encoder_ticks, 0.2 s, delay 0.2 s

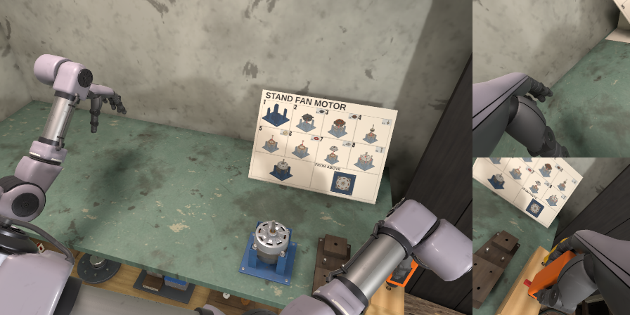R joints 29 55 62 63 -68 -28, 522 -677 168, 0 0 -100, 100 7 0, 36, tips 15 21 124, 23 72 125, 5 72 125, -13 72 122, -32 67 110. L joints 34 -17 99 -17 -96 -3, 597 177 235, 0 0 -100, -100 0 0, 96, tips 15 12 123, 26 -105 124, 5 -106 125, -16 -106 122, -40 -102 103. Torso joints 738. Base. Camera -10 -533 810, 69 32 -64, 44 -90 2
2381,2668,2756,2769,1274,1725,36,15,21,124,23,72,125,5,72,125,-13,72,122,-32,67,110,2433,1857,3179,1857,958,2017,96,15,12,123,26,-105,124,5,-106,125,-16,-106,122,-40,-102,103,738,0,0,2048

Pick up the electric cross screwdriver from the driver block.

2392,2699,2803,2779,1232,1765,21,19,57,111,21,51,119,5,60,122,-13,67,121,-33,66,110,2433,1857,3178,1856,958,2017,96,15,12,123,26,-105,124,5,-106,125,-16,-106,122,-40,-102,103,738,0,0,2048
